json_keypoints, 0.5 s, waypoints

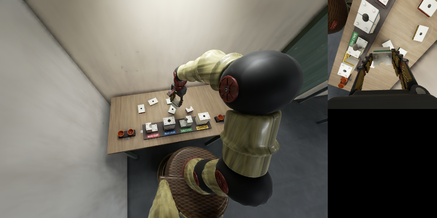R 495 124 1033, 0 0 -100, 70 72 0, 57. Camera 42 196 1723, 49 2 -87, 5 -100 0
{"arm": {"points": [494.5, 123.6, 1153.4, 468.1, 95.8, 1033.3, 522.0, 151.3, 1033.5]}}

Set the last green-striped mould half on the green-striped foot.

{"arm": {"points": [426.1, 86.3, 1147.8, 394.0, 72.5, 1027.9, 457.9, 100.0, 1027.8]}}
